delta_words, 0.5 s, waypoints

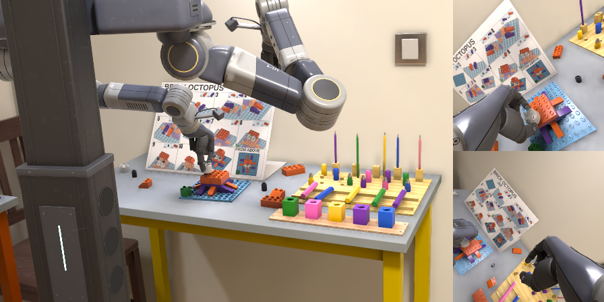R 98 288 1614, 0 100 0, 11 0 99, 9, tips 15 30 124, 15 64 126, 6 43 74, -10 40 66, -22 40 59. L -94 515 1686, 0 100 0, -36 0 -93, 15, tips 15 -26 124, 15 -67 125, 7 -45 63, -10 -43 56, -22 -41 51. Base. Camera 600, -2 27 96, 100 7 0

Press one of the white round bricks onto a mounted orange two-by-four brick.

R left 1 close 1t500499500i500499500m500500500r500500500l500500500 L down 7 away 1 tipaway 0 close 15t501483495i502516495m500500500r500501500l501501501 B500501500
